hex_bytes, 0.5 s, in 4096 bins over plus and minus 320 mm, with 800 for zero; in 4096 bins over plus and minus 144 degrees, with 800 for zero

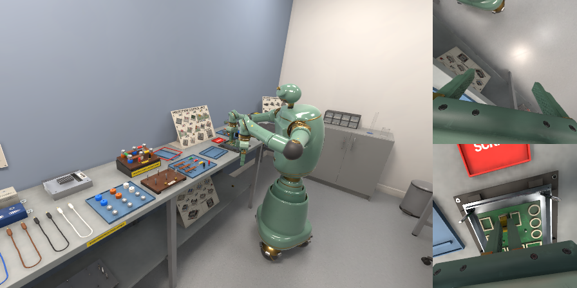R 160 577 1575, 0 100 0, 61 0 79, 11. L 181 504 1066, -1 100 0, -7 0 -100, 110. Base. Camera 627, 2 37 93, 100 -7 0

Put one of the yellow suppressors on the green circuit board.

8027FB81C800800800FFF800800800800800800000800800800
